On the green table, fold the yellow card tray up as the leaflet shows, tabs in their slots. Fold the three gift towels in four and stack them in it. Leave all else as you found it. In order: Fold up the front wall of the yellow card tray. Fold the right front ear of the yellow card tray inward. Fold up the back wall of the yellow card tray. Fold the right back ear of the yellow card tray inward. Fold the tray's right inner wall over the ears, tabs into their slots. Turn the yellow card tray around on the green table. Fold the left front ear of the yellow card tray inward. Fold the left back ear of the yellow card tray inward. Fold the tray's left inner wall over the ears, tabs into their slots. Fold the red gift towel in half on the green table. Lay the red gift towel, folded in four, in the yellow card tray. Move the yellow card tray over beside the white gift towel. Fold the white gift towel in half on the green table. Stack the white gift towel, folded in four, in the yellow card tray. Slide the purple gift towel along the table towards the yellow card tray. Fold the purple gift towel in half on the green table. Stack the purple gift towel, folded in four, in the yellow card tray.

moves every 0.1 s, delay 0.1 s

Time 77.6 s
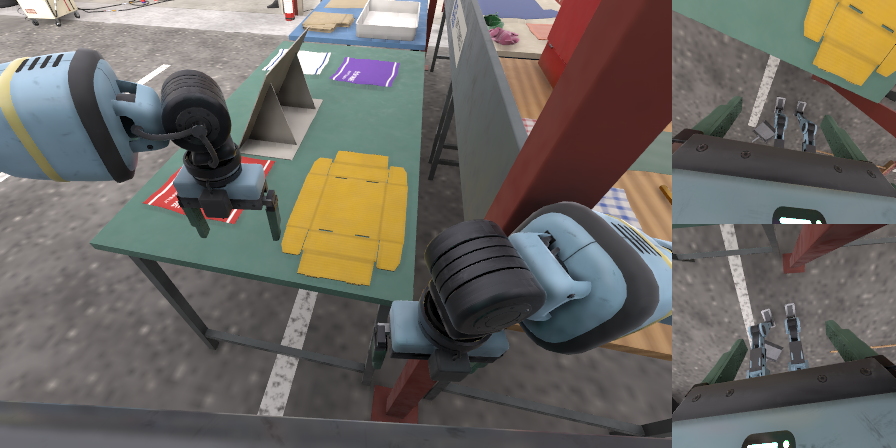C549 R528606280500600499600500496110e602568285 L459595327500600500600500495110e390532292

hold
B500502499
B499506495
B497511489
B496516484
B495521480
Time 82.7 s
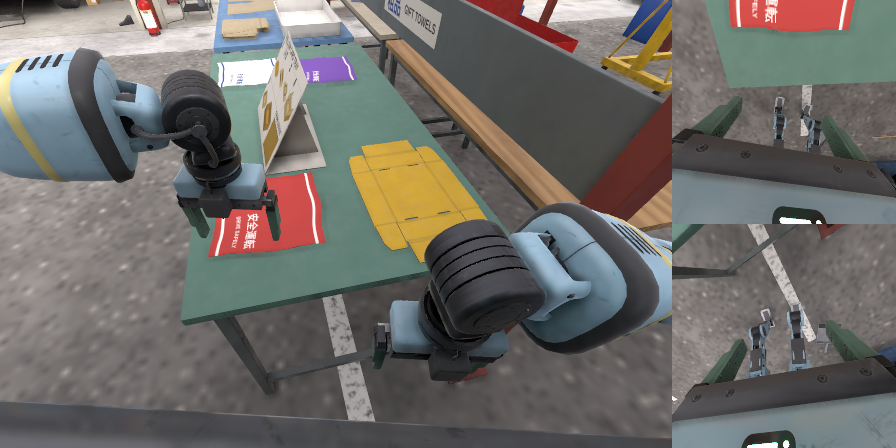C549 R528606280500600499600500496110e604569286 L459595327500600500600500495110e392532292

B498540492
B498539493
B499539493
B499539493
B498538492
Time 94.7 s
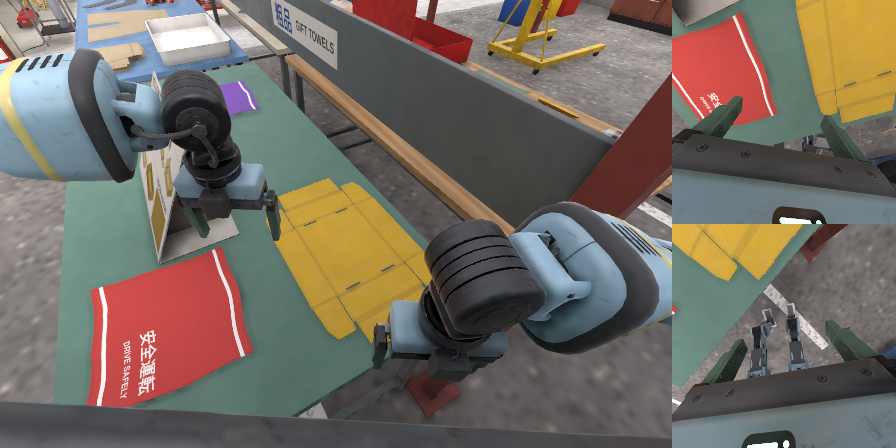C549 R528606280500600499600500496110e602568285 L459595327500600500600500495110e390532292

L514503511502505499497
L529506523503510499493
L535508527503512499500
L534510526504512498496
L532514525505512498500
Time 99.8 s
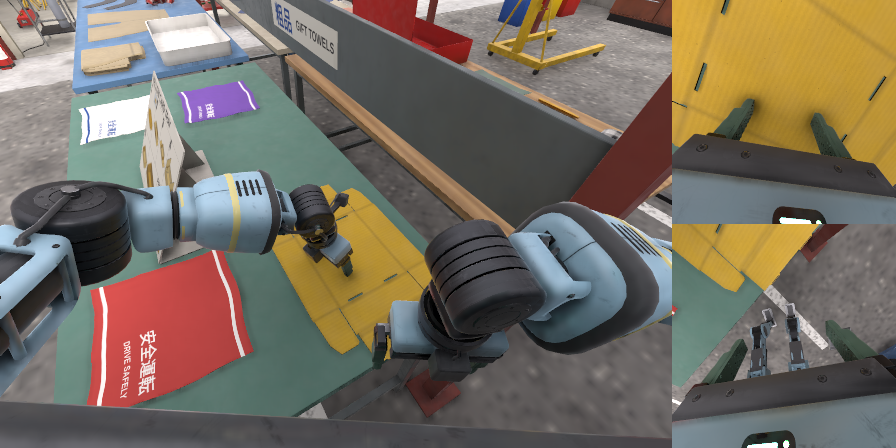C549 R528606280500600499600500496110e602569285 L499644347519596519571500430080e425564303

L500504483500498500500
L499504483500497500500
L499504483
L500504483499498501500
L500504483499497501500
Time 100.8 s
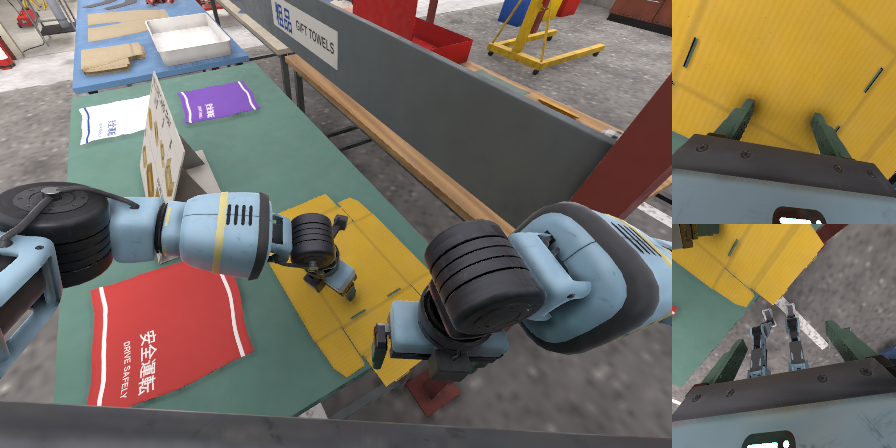C549 R528606280500600499600500496110e602569285 L499644332517596521578500438080e419564302

L500504483499498501500
L500504483499498501500
L500504483499498501500
L499505483499498501500
L499504483500497501500
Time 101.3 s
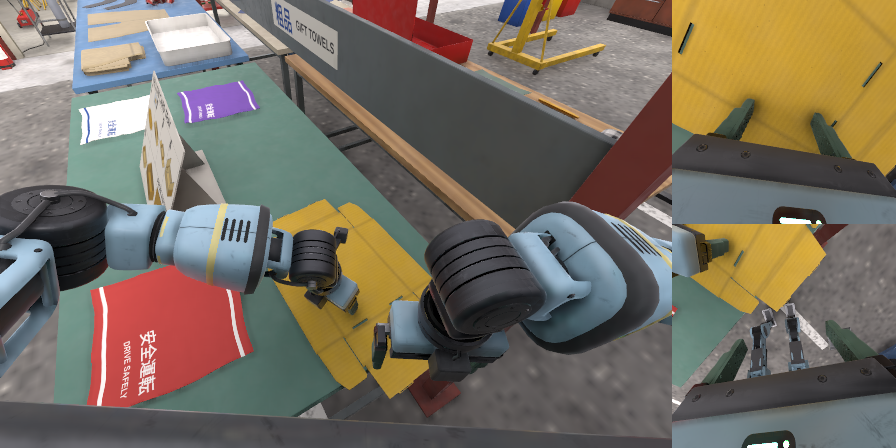C549 R528606280500600499600500496110e602568285 L499644323516596521581500441080e418564301

L500504483
L500504483499498501500
L499504486499498501500
hold
hold
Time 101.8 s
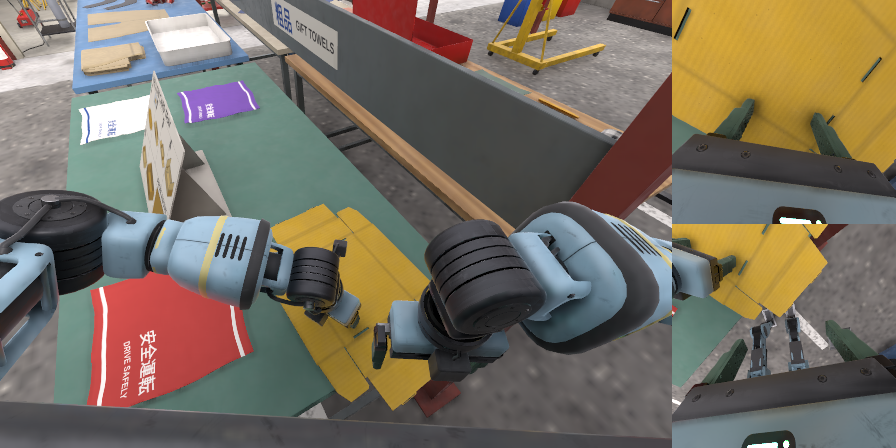C549 R528606280500600499600500496110e602569286 L499644316515596522583500445080e418566301

hold
R502502509501493500500e506491500 L497493496
R504504518501487501496e510484499 L495483494
R505504521501485501500e511486498 L495483497499497500500
R505505521501485501494 L495492497498493500500
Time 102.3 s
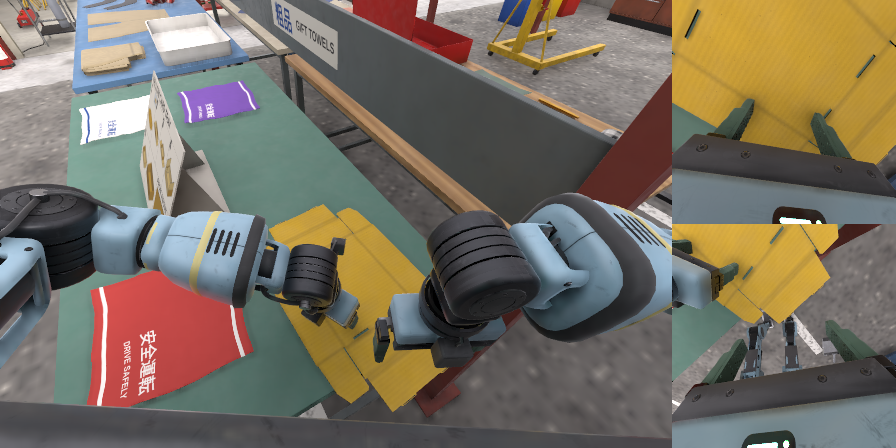C549 R529607285500600500600500508106e604565285 L498640315514597522583500445080e416564301

R504506521502485501500 L495497498498491500500
R504506520502485500497 L495498498497491500500
R503506519502485500500 L496499498497492500500
R502505520502484501500 L496499499497491500500
R502506520501485501500 L495499500497491500500
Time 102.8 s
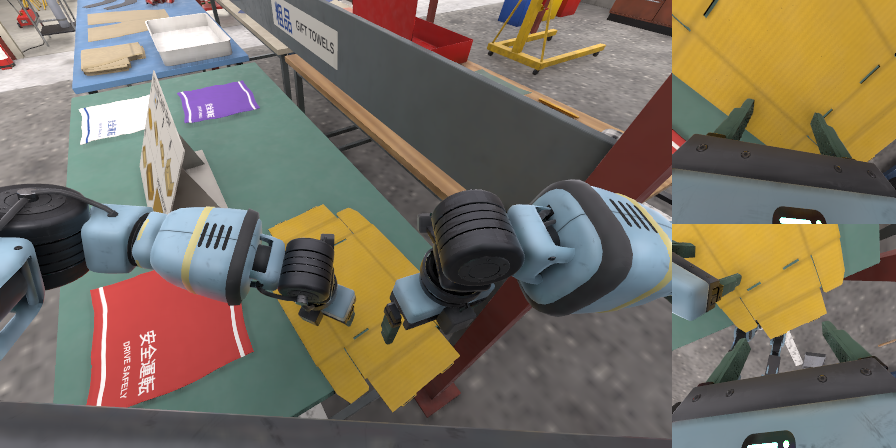C549 R531610296498600503593501537101e608563284 L495638314511598519591497459080e414563301

R502506519501485501496 L495499500497491500500
R501507518502485501500 L495500500497491500500
R500507518502485501500 L495500500498491500500
R499507517502485500500 L495499501498491500500
R497507516502485501496 L495499501497491500500
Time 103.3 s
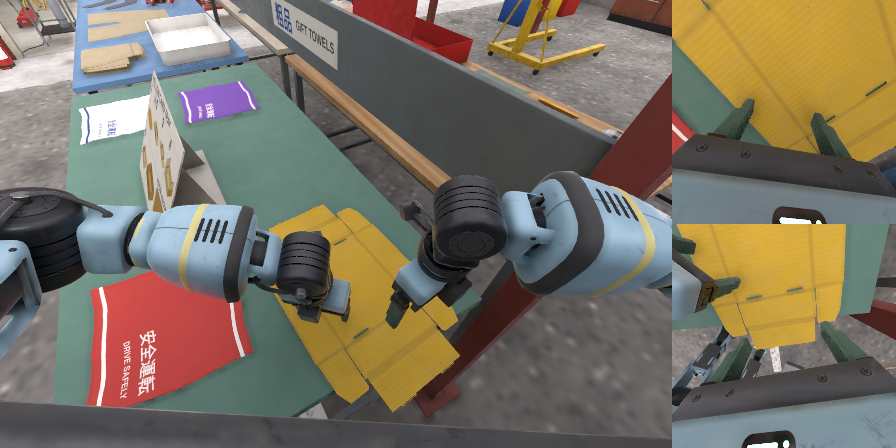C549 R531614306495600504579501562097e608563283 L493637314508598516597496476080e413564300

R497507516502485501500 L495500501497491500500
R497507515501486501500 L495500501498492500500
R498504509501491500500
L499500501499499500500
hold
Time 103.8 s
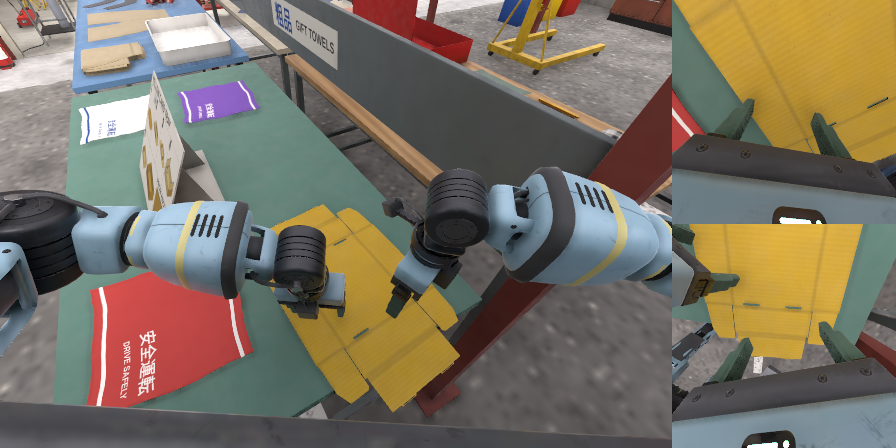C549 R530617313493600505563500578093e606563284 L490637314507599513599495488080e412564299

hold
R497503506500494501497 L498500500499496500500
R494506512501487501496 L496499501498492500500
R493508514501485501500 L495500502498491500500
R491508513501485501500e492498505 L495500503498491500500
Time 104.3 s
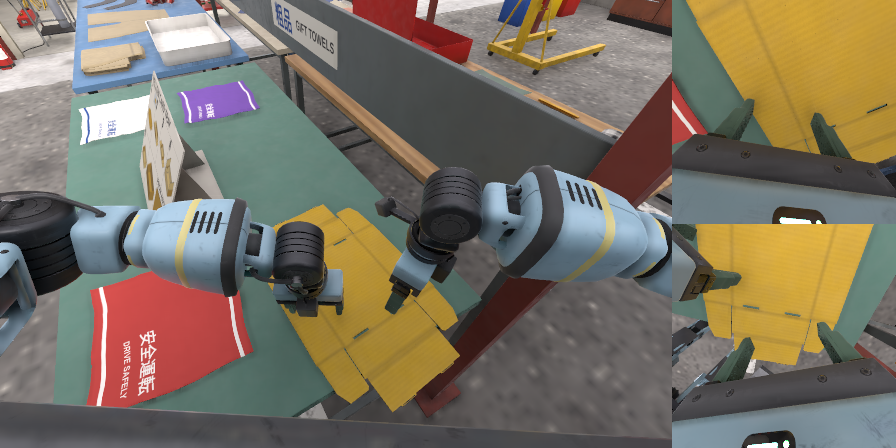C549 R528618316491599505553500585089e605564285 L489637315506599511600495496080e411565299

R490507514500485501500 L495500502497491500500
R490505516500485502500 L495500502497491500500
R489507515500485502497 L495501502497491500500
R488506516501485502500 L496500502497491500500
R488506516501485502500 L496500501497491500500
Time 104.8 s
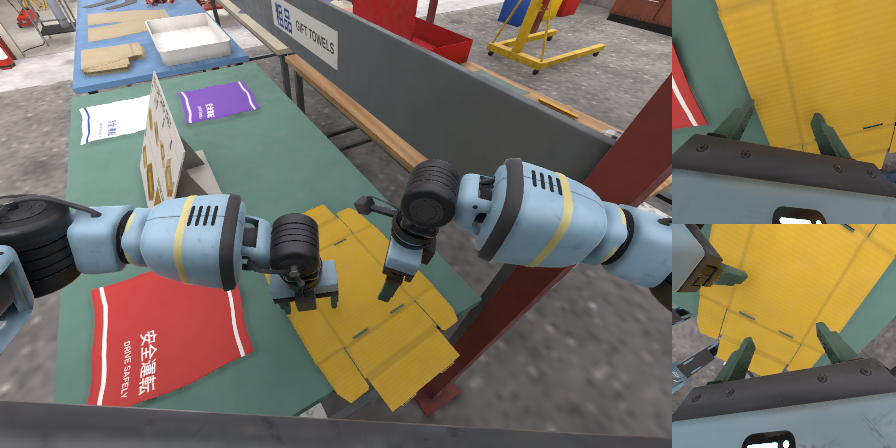C549 R523622325487599502526501597086e599564289 L487637316504600507599495514080e410565299

R488507516500485502500 L496500501498492500500
R489508516500485502500 L496499502498492500500
R489508515501485502497 L496500502497491500500
R489508514501485501500 L496501501498491500500
R490509513500485501500 L496502501499491500500
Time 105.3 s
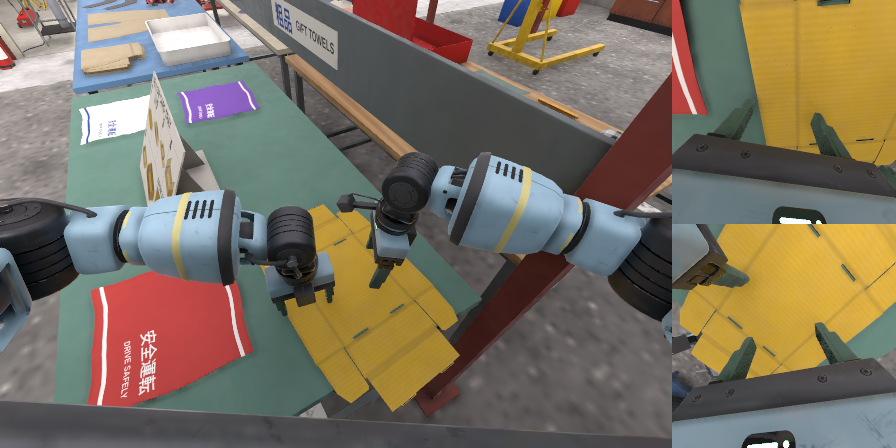C549 R516626333483599498497501600083e591566292 L484637317503600502595496530080e409566298

R491511511500485502500 L496503501499491500500
R493513509501485502500 L496506501499491500500
R495514507501485502500 L496508501500490500500
R496516505500485502497 L497509501500490500500
R497524503500488501500 L497509502500491500500
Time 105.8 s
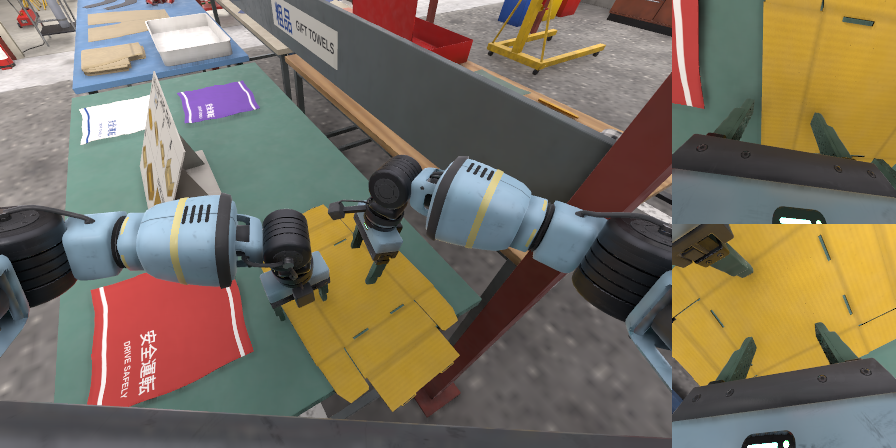C549 R512633338481598493469501595083e582568294 L482640317503600502588496547080e407568297

R499529501500493501500 L497509501500492500500
R500520500500497500500 L498506500500495500500
R500506500501499500500
Re501496502
hold
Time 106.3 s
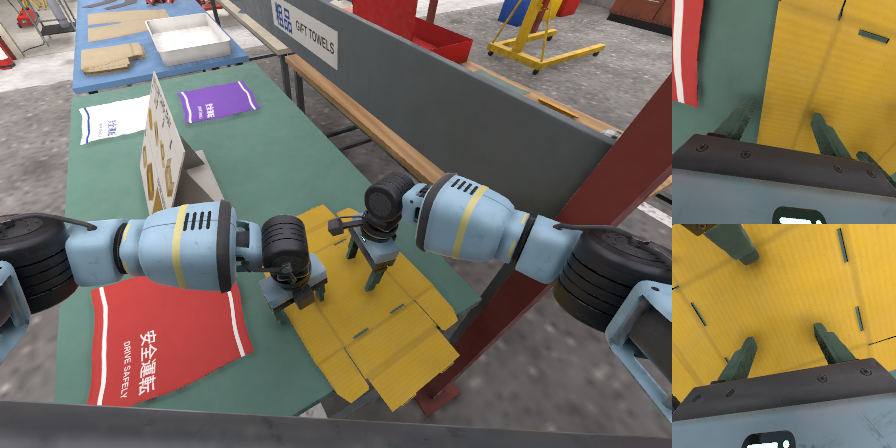C549 R512642339481598492459500591080e578573293 L481643318503600502583497555080e407570296

hold
hold
hold
R500502500
R500507501
R500511500
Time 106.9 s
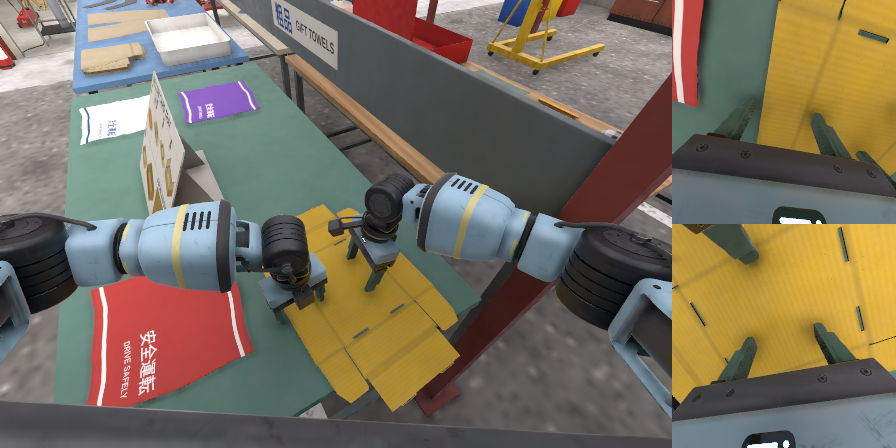C549 R512643339481598492459500591080e579572294 L481643318503600502583497555080e407570296

R500512500
R500510500
R500509500
hold
hold
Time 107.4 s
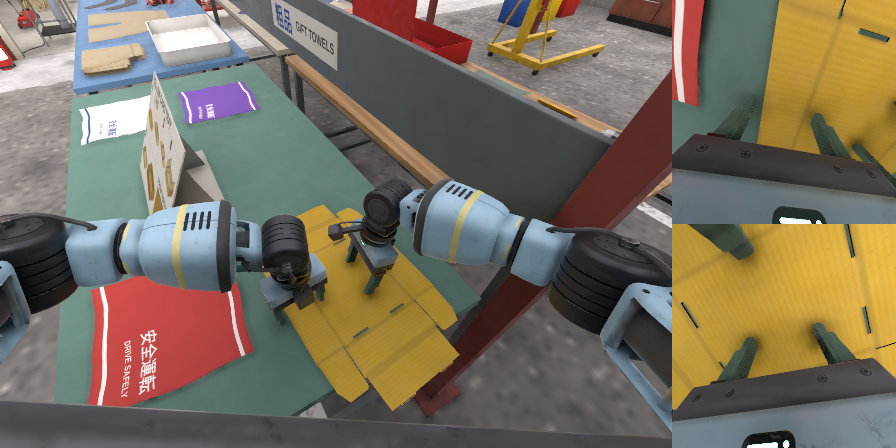C549 R512646339481598491459500591080e577574294 L481643318503600502583496555080e407570297

R500508500
hold
R500507500
hold
R500506500
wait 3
L500501502
L502503502
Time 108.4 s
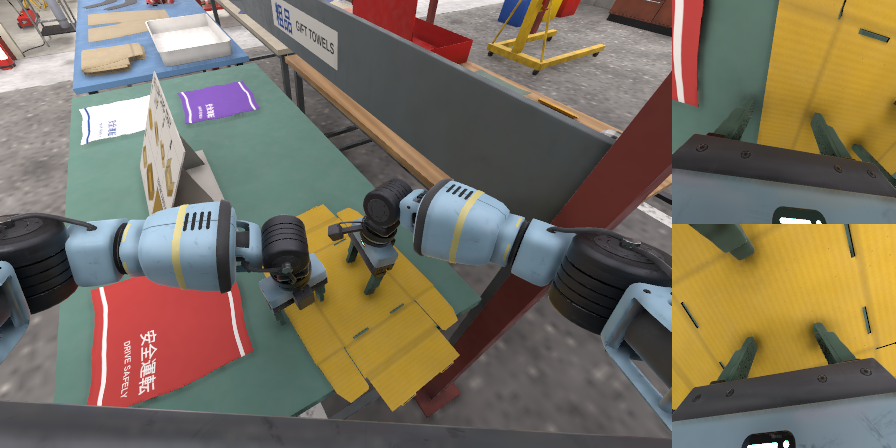C549 R512646339482598491459500591080e577574293 L481643318503600502583497555080e407570296

R500507500 L503505502
L502505502
L501503502
L500502501
L500503501
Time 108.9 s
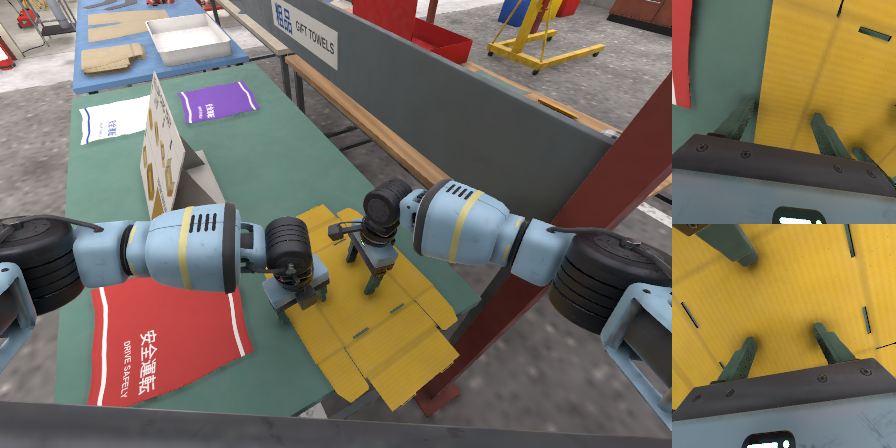C549 R512646339481598491459500591080e577574293 L482645319503600502583496555080e408571296

L500503501
L500503501
L500501501
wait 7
L501501502
L502501502
L502501502
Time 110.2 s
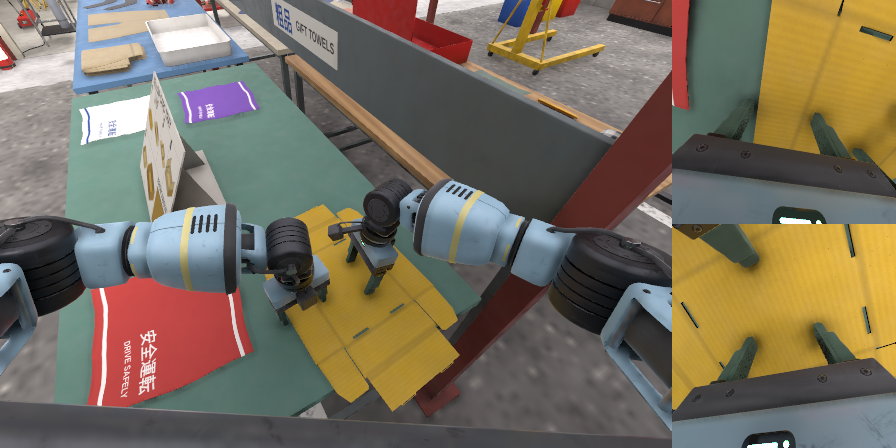C549 R512646339482598491459500591080e577574293 L482645319503600502583497555080e409571296

L502501502
L502501502
L502501502
L502501502
L502501502
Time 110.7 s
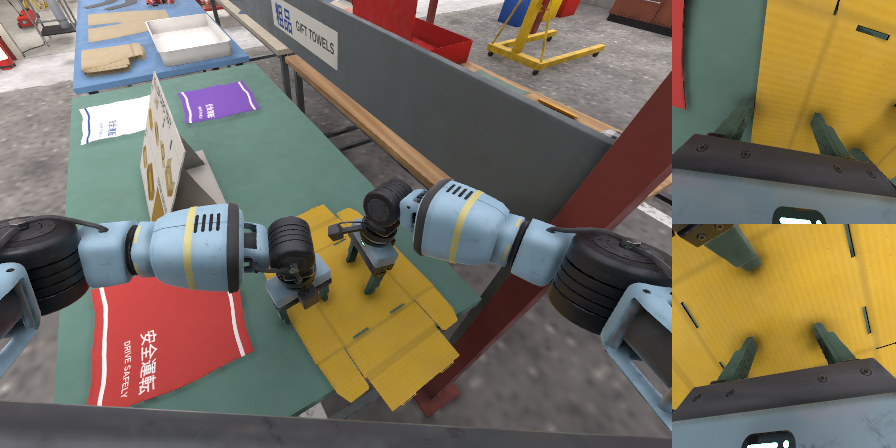C549 R512646339482598491459500591080e577574293 L483645319503600502583496555080e409571297

L503501503
hold
L500501501
hold
hold
